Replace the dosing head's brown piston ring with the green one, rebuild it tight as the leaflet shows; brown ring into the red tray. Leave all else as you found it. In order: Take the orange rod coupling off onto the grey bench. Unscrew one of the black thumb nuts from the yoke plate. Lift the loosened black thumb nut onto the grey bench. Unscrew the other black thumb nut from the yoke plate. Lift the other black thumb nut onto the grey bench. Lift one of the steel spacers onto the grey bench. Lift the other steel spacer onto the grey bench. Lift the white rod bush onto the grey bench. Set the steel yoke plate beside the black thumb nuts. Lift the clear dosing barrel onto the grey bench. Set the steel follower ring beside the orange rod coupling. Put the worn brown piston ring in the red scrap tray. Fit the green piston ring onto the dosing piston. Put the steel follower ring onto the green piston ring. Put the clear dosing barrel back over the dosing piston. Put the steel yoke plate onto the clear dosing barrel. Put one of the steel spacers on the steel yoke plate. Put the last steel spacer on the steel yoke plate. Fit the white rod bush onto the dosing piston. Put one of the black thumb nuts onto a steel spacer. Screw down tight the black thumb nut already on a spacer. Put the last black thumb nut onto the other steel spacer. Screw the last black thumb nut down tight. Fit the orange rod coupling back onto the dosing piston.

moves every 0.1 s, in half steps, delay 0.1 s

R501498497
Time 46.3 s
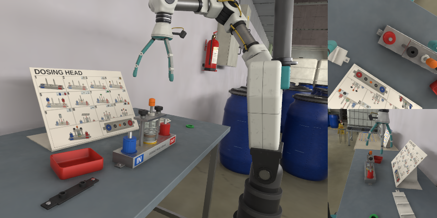C510 R498514475500600500449500414175t500404700i583548700m417548700e571434526

B498503500
B493511500
B486522500
B479534500
B473544500
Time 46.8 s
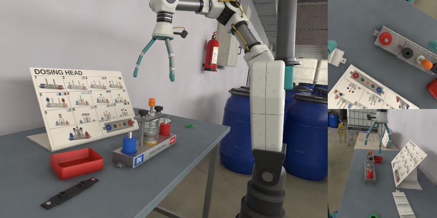C510 R499514470500600499449499414175t500404700i583548700m417548700e571434520

B469551500
B466554499
B464555499
B464554500
B466552500
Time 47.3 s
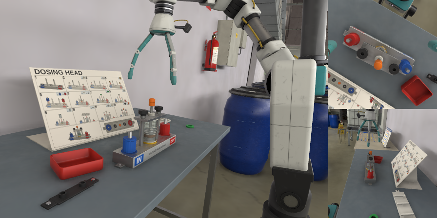C510 R499514436500600500449500414175t500404700i583548700m417548700e571434489

B470547500
B475539500
B482529500
B488519500
hold
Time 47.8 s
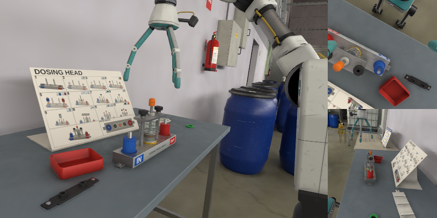C510 R499514410500600500449500414175t500404700i583548700m417548700e574434463

hold
hold
hold
hold
hold
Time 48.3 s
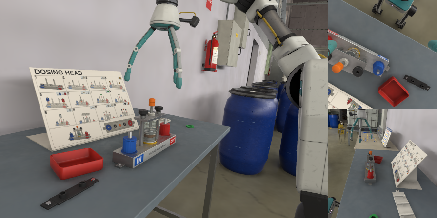C510 R500514412500600499449499414175t500404700i583548700m417548700e574434463

hold
hold
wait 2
R501496497
R501488497t500506500i495497500m505497500
R501476497t500512500i490494500m510494500
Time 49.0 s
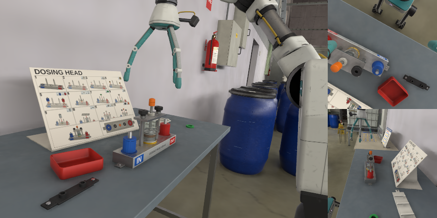C510 R500514411500600500449500414175t500404700i583548700m417548700e573434462

R501468497t500512500i490494500m510494500
R501468502500498500500t500511500i491495500m509495500
R497482519500488500500t500511500i490495500m510495500
R495500537500478500500t500511500i490495500m509495500
R490514552502472499500t500511500i491495500m509495500
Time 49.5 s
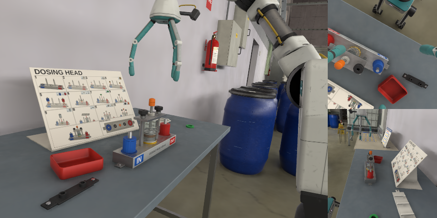C510 R500509413500600500451500413140t500424700i566538700m434538700e575434463

R489520559502470499500t500511500i491494500m509494500
R490526561502468499500t500511500i491494500m509494500
R490530561500466500500t500511500i490494500m510494500
R489534564501466502500t500511500i490494500m510495500
R489536564501466502500t500511500i490494500m510495500
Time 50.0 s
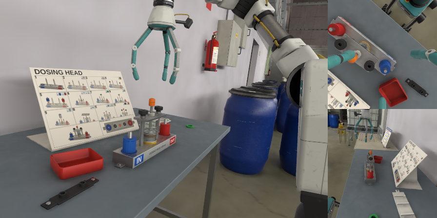C510 R498513424500600500469500405108t500441700i553530700m447530700e575439469

R490538561501466502500t500512500i490494500m510494500
R490542557502468499500t500512500i490494500m510494500
R491544554502470499500t500512500i490494500m510494500
R491544550502472499500t500512500i489494500m510494500
R495544537500480500500t500512500i489494500m511494500
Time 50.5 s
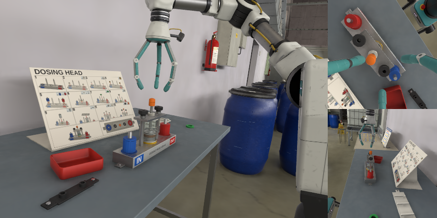C510 R495523438500600500494500400067t500462700i535520700m464521700e575448479

R497540523500488500500t500512500i489494500m511494500
R498540510500494500500t500506500i495497500m510494500e497516512
R499538503t500504500i495497500m505497500
R500530500501496502500t500504499i495497499m504498499
R502524499t500510498i488493497m509495497
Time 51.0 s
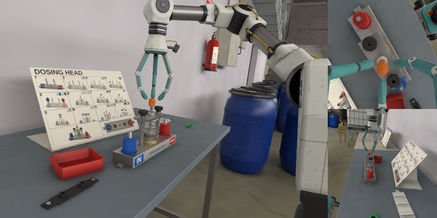C510 R494530442500600500501500400040t500475700i524514700m478513700e574451481

R502518499t500499500i499500500m501500500
R501514497t500496501m498501501
hold
hold
R501500497
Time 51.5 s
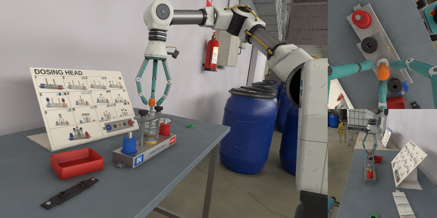C510 R494535443500600500503500400035t500476700i521512700m479512700e574452482

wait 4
R501496493
hold
hold
R500496496
hold
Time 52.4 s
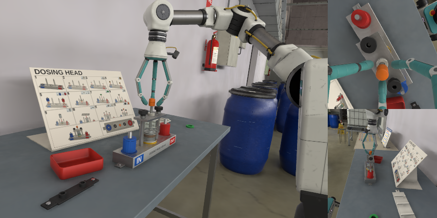C510 R494535442500600500503500400036t500476700i521512700m479512700e574452482

hold
Rt500506500i496497500m504497500
hold
Rt500506500i496497500m505497500
Rt500506500i495498500m505498500
Rt500506500i495498500m505498500
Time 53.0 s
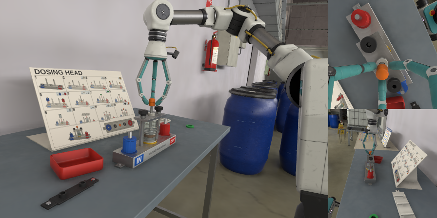C510 R494535442500600500503500400024t500482700i517509700m484509700e574452482

Rt500502500i495498500m505497500
Rt500502499i499499499m502498499
Rt500509497i490494496m510494496
Rt500517494i482489492m519489492
Rt500521492i476486489m525486489
R501486497
R501466497502500499500m525485489
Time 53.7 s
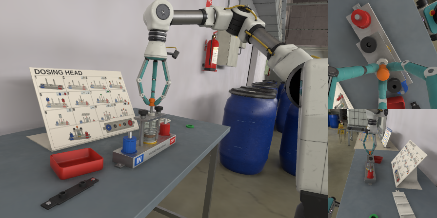C510 R494535442500600500503500400016t500487699i513507699m487508700e574452482

R499444498m525485488
R498432496i476488489m525484488
R500432496
R499442498
R501452497
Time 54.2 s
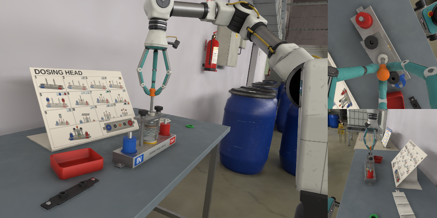C510 R494524442500600500503500400016t500487699i513507699m487508699e575449480

R501460497t500518494i475489490
R500458496
R500450496
R502460495
hold
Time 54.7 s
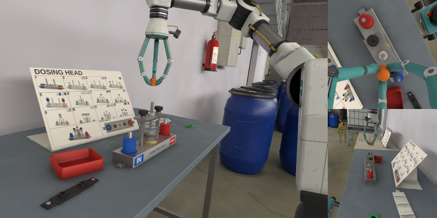C510 R494516442500600500503500400016t500488699i512507699m487508699e576446478

R501490497
hold
hold
R496514480500496500500
R489534459500490500500
R478564429500480500500e453514483
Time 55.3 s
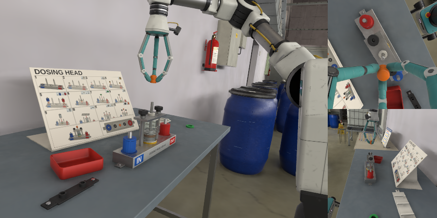C510 R494515442500600500503500400016t500488699i512507699m486508699e576446478

R469584404500474500500t500517494i475490490m525486489e436520474
R465600386500468500500e421526465
R464608378500466500500e412534460
R463610376500464500500e407540453
R463612376498464501500e405546448
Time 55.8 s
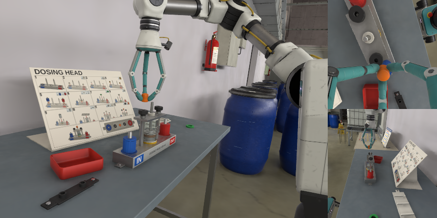C510 R488531425501600500520500402016t500488699i512508699m486508699e563450472

R462612375498464501500
R464612378498464501500t500516494m526486488
R467620386499466503500
R472626401499472503500
R480622430499480503500
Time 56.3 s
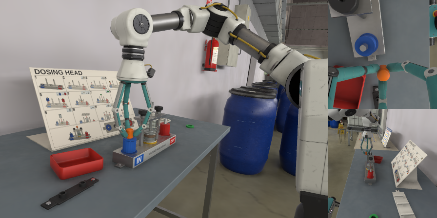C510 R480557399501600500546500411016t500488698i512508699m486509699e540462457

R488610457
R496584480
R500560491
R503532497
hold
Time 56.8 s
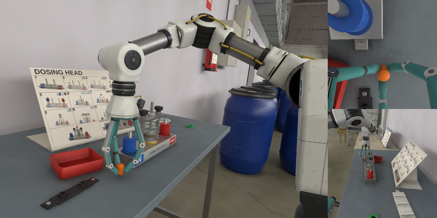C510 R478575392500600500551500414016t500488698i512508699m486509699e534470453

Ri474490490m527486488
hold
hold
R499498498500498500500t500508498i487495496m514493495
R499498498500496500500t500499500i500499500m500499500
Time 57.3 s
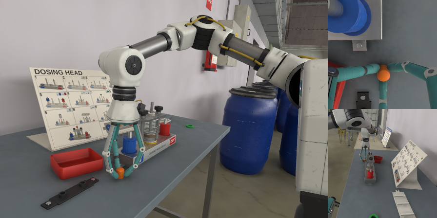C510 R478577392500600500551500414016t500488698i512508699m486509700e533471454

R501498497500498500500i501500500m499500500
R501496497t500499500i501501500m499500500
R501484497500502500500t500499500i501501500m499501500
R501464497498502501500t500498500i502501500m498501500
R501430497t500490500i507504500m493504500
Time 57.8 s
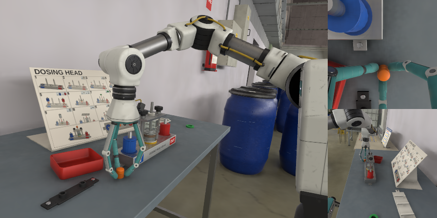C510 R478575392500600499552499414022t500485699i515510700m484510700e534471454

R503398503498504501500t500487501i509505500m492504500
R510372522498516501500
R518362547500534500500e562428532
R530368578500556500500i502500500e581426550
R541382602499574498500e594430559
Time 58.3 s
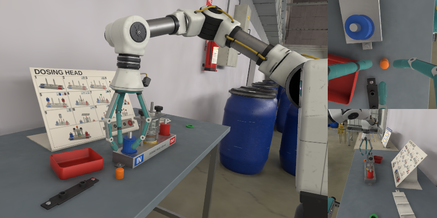C510 R479555396499600498542499409043t500472700i524515700m476514700e540462457

R546394620497586499500e603438566
R549400627497592497500
R551404631497596497500
R552412632497598497500
R552428639498602496500
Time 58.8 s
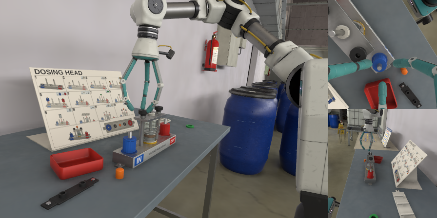C510 R489532423498600497477496403044t500472700i525514700m476514700e566447472

R555448644498606496500
R555480644498606496500
R551514635498598496500e581522560
R538550597498572496500e551538556
R522574556498542496500e519542544
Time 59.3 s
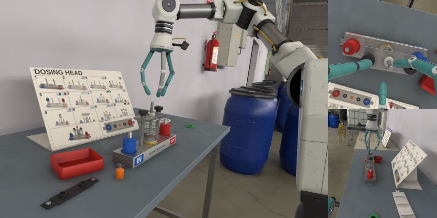C510 R499529451497600496420496440044t500472700i525514700m476514700e585447483

R509572520499518498500
R502554504
R501530497
hold
hold
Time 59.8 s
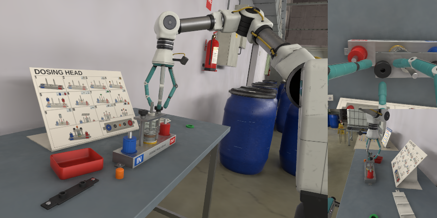C510 R500540454498600496416496446044t500472700i525514700m476514700e585451487

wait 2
Rt500506500i495497500m505497500
hold
Rt500506500m505497500
Rt500506500i495497500m505497500
Rt500506500m505497500
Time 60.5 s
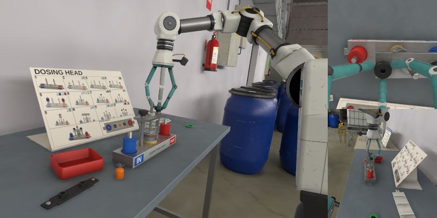C510 R500540454498600496416496446033t500478700i520512700m480511700e585451487

Rt500501500i499500500m505497500
Rt500505498i494497498m506496498
Rt500511496i486492495m513492495
Rt500514496i483490494m515491494
Rt500513496m515492494
R500498496500494500500
R500498496501484502500
R500498496501454502500
